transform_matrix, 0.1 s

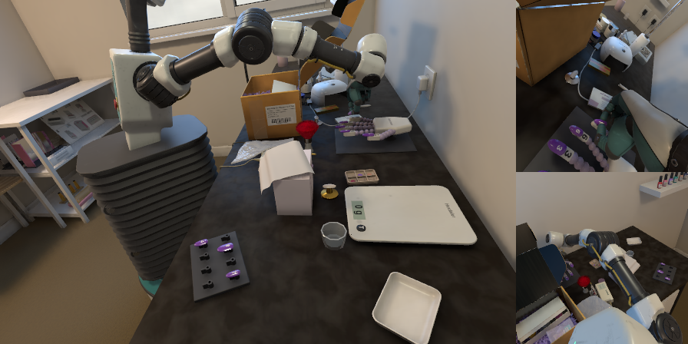R 613 -431 811, -9 -7 -99, 55 83 -11, 0, tips 17 35 107, 19 55 108, 7 44 67, -10 41 60, -22 40 54. Base. Camera -16 -1055 1195, 32 77 -55, 87 -47 -16
matrix: -0.832 0.547 -0.090 0.613 0.553 0.830 -0.069 -0.431 0.037 -0.107 -0.994 0.811; gripper: 0.000; thumb: 0.017 0.035 0.107; index: 0.019 0.055 0.108; middle: 0.007 0.044 0.067; ring: -0.010 0.041 0.060; little: -0.022 0.040 0.054
base: 0.000 0.000 0.000

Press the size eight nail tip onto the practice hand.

matrix: -0.843 0.534 -0.067 0.606 0.538 0.841 -0.059 -0.434 0.024 -0.086 -0.996 0.818; thumb: 0.017 0.038 0.106; index: 0.019 0.053 0.107; ring: -0.010 0.041 0.059; little: -0.021 0.040 0.054
